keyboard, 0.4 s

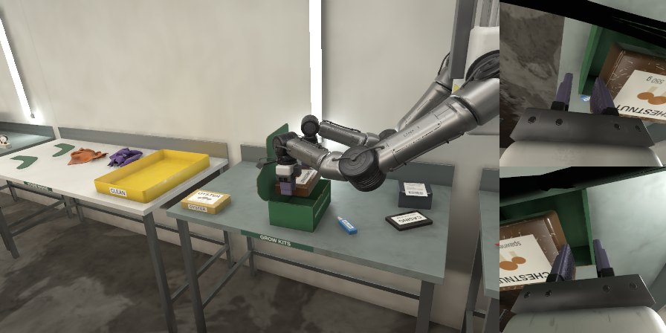R 199 537 1345, -7 100 5, 44 -2 90, 34. L 95 538 1125, 0 100 -3, 42 3 91, 34. Base. Camera 710, -3 36 93, 100 9 0

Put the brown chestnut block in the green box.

R> f3 L> f3
